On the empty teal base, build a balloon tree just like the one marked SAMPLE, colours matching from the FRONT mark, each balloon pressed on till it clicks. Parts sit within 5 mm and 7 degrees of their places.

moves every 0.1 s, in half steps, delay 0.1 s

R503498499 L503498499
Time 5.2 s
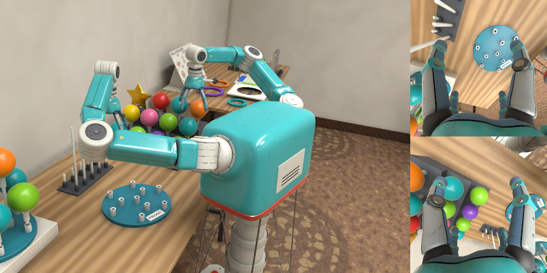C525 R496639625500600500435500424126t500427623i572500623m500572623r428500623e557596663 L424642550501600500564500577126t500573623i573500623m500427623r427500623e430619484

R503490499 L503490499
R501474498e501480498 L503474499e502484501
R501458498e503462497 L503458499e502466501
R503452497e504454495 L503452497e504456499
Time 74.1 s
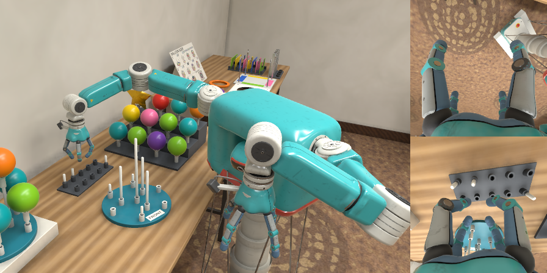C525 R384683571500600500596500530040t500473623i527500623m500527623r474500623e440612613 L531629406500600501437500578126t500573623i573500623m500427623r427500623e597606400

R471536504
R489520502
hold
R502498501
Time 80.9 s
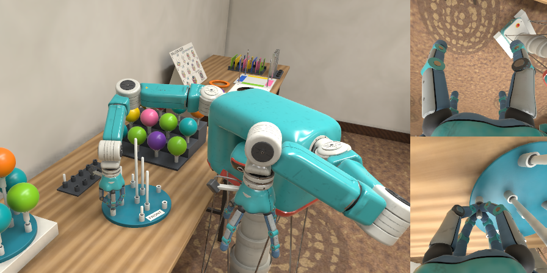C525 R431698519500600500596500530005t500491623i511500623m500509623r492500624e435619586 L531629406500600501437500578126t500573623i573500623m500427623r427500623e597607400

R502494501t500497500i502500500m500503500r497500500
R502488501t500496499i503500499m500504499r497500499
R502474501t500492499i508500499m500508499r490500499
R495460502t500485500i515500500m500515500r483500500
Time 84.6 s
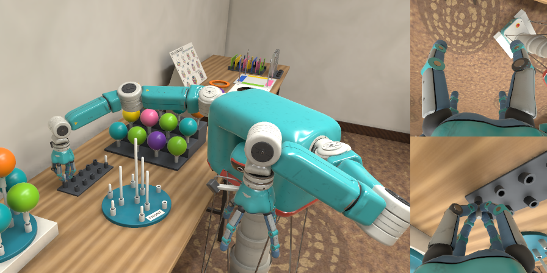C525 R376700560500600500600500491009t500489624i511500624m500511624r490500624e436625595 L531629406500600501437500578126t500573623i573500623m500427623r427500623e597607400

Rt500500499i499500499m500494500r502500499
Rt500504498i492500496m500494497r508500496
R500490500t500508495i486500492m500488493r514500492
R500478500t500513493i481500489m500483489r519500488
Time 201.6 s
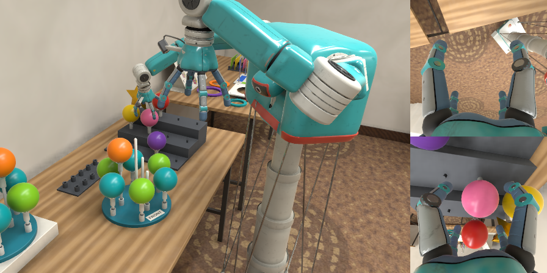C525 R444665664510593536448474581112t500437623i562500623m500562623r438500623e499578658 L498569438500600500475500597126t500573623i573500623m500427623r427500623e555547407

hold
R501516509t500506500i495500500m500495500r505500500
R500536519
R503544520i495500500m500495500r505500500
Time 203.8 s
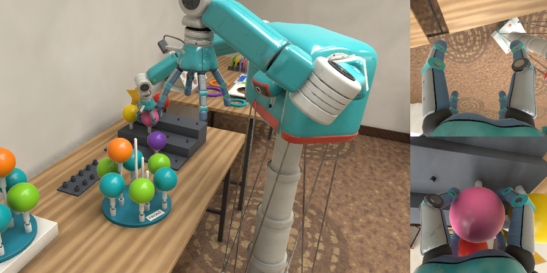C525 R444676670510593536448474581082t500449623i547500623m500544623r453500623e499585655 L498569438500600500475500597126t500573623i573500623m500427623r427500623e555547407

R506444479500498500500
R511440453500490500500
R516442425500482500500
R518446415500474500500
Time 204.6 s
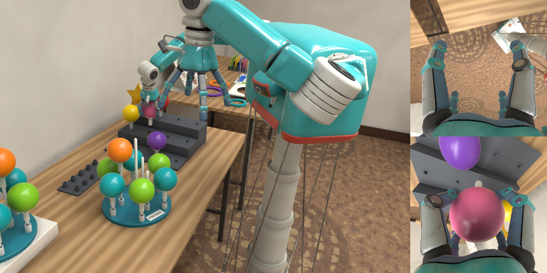C525 R448656645499593538429473565081t500449623i547500623m500544623r453500623e500570661 L498569438500600500475500597126t500573623i573500623m500427623r427500623e555547407

R518460415498466499500
R516460414500466500500
R516462414500464500500
R514464414500464500500
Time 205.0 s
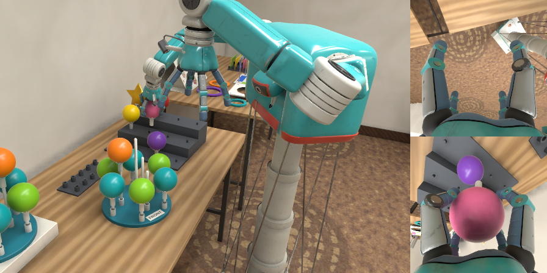C525 R452647626490593536415473544081t500449623i547500623m500544623r453500623e497567658 L498569438500600500475500597126t500573623i573500623m500427623r427500623e555547407

R510466412500466500500
R509472412500466500500i478501496r523501496
R507478409500466500500i478501496r523501496
R505482408498466499500i478501496r523501496
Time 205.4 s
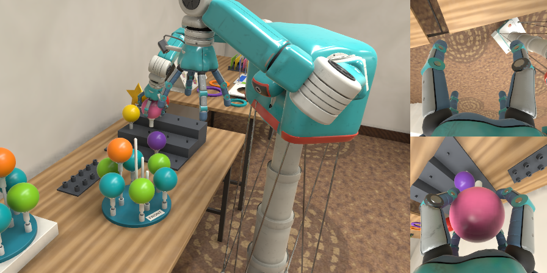C525 R453641606480593532406473520081t500449623i547500623m500544623r453500623e492566651 L498569438500600500475500597126t500573623i573500623m500427623r427500623e555547407

R502484407500466500500i478501496r523501496
R501488409500466500500i478502496r523502496
R502492407500466500500i478502496r523502496
R500494406500464500500i478502496r523502496
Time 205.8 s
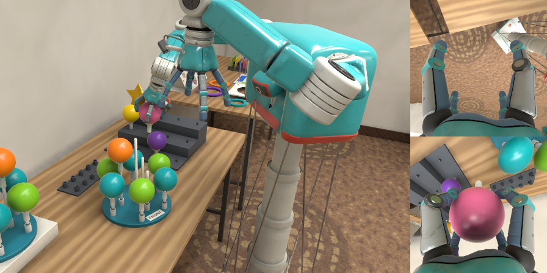C525 R454638586473593526404474495081t500449623i547500623m500544623r453500623e486567638 L498569438500600500475500597126t500573623i573500623m500427623r427500623e555547407

R499496404498466499500i478502496r523502496
R499500404498474499500i478502496r523502496
R499504408499482502500i478502496r523502496
R499512434499490502500i478502496r523502496
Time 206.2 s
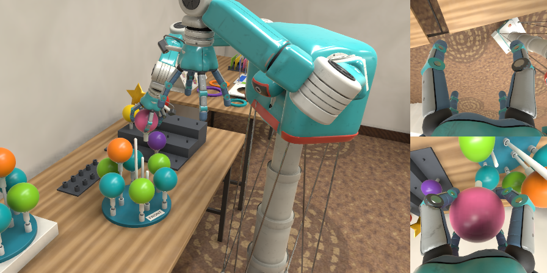C525 R453638562468593518408474471081t500449623i547500623m500544623r453500623e481569618 L498569438500600500475500597126t500573623i573500623m500427623r427500623e555547407

R501518462i478502497r523502496
R503514486500498500500i478502497r523502496
Ri478502496r523502496
Ri478502496r523502496
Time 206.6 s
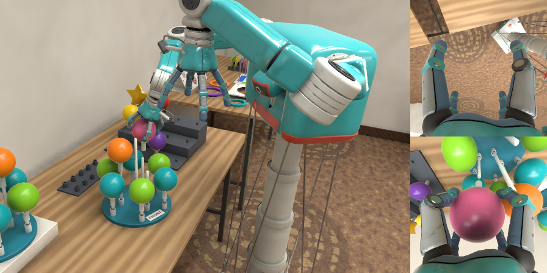C525 R452641554467593517409474467081t500449623i547500623m500544623r453500623e481571613 L498569438500600500475500597126t500573623i573500623m500427623r427500623e555547407

Ri478502496r523502496
R500500500i478502496r523502496
R496514499503500499500i478502497r523502496
R494530498i478502497r523502496
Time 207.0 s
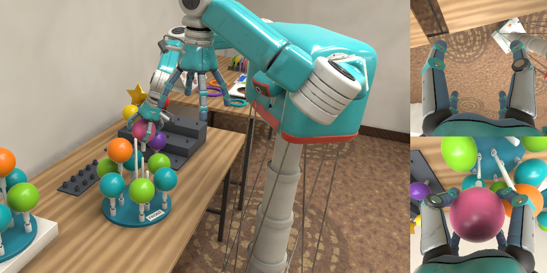C525 R452642554467593518409474467081t500449623i547500623m500544623r453500623e481571613 L498569438500600500475500597126t500573623i573500623m500427623r427500623e555547407

R499530497503500499500i478503496r523503496
R501522498i478503496r523503496
R502518501i478503496r523503496
R502518501i478503497r523503496
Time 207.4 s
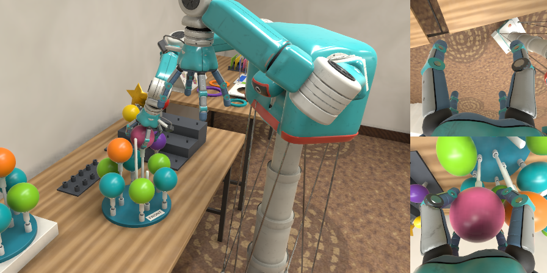C525 R451649554468593519409475467081t500449623i547500623m500544623r453500623e482575610 L498569438500600500475500597126t500573623i573500623m500427623r427500623e555547407

R502518501i478503497r523503496
R501516498i478503497r523503496
R501512498i478503496r523503496
R502508501i478503496r523503496
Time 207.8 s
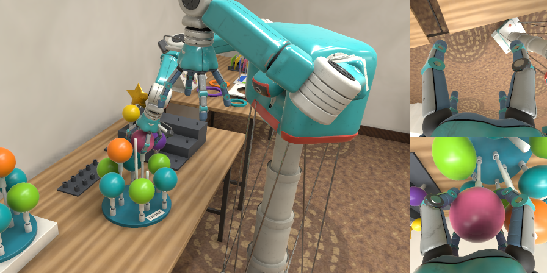C525 R451653553468593519409475467081t500449623i547500623m500544623r453500623e482577609 L498569438500600500475500597126t500573623i573500623m500427623r427500623e555547407

R502504501i478503496r523503496
R502500501i478503497r523503497
R502494501i478503497r523503497
R502486501i478503497r523503497
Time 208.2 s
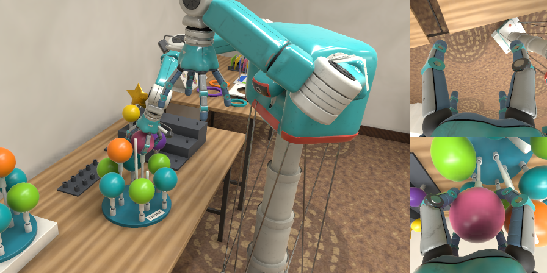C525 R451653553468593519409475467081t500450623i547500623m500544623r453500623e482578609 L498569438500600500475500597126t500573623i573500623m500427623r427500623e555547407

R502480501i478503497r523503497
R502482501i478503497r523503497
R502488501i478504496r523504496
Ri478504496r523504496
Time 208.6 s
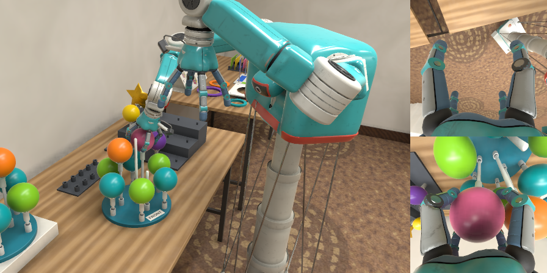C525 R451651553468593519409475467081t500450623i547500623m500544623r453500623e482576610 L498569438500600500475500597126t500573623i573500623m500427623r427500623e555547407

Ri478504496r523504496
Ri478504496r523504496
Ri478504496r523504496
R502504501i478504496r523504496
R502512501i478504496r523504496
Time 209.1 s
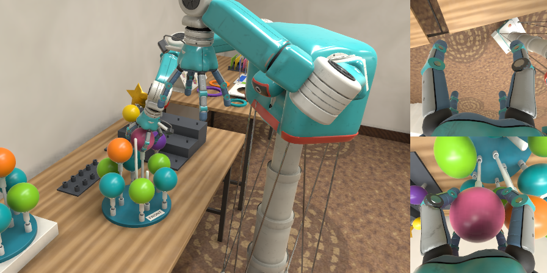C525 R451651553468593519409475467081t500450623i547500623m500544623r453500623e482576610 L498569438500600500475500597126t500573623i573500623m500427623r427500623e555547407

R502512501i478504496r523504496
R500508500i478504496r523504496
Ri478504496r523504496
Ri478504496r523504496
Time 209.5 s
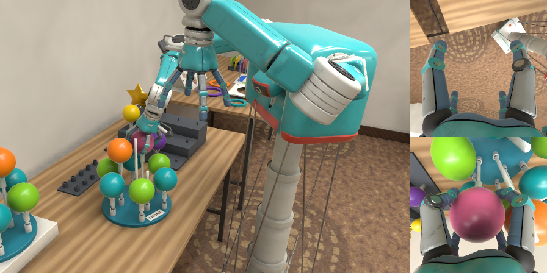C525 R451653553468593519409475467081t500450623i547500623m500544623r453500623e482578609 L498569438500600500475500597126t500573623i573500623m500427623r427500623e555547407

Ri478504496r523504496
Ri478504496r523504496
Rt500509500i483503498m500484497r517503498
Rt500503500i494501500m500494500r506501500
R502496501t500499500i501500500m500501500r499500500
Rt500498500i502500500m500502500r498500500
R502496501t500497500i503500500m500503500r497500500
Rt500496500i504500500m500504500r496500500
Rt500489500i512500500m500515500r488500500
